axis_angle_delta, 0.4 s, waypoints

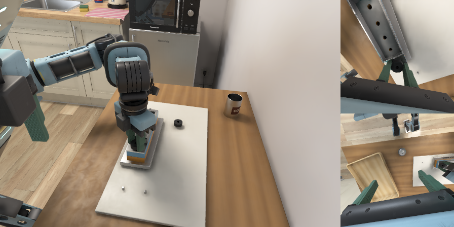R 398 -167 319, 0 0 -100, 0 100 0, 110. L 493 112 88, 0 0 -100, 71 -71 0, 31. Base. Camera 568 -329 529, 3 80 -60, 100 0 5

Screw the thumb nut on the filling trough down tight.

right position: 0.0 0.0 0.0
left rotation: 0.00 0.00 1.00 40.5; gripper: 4.6
base: 0.0 0.0 0.0
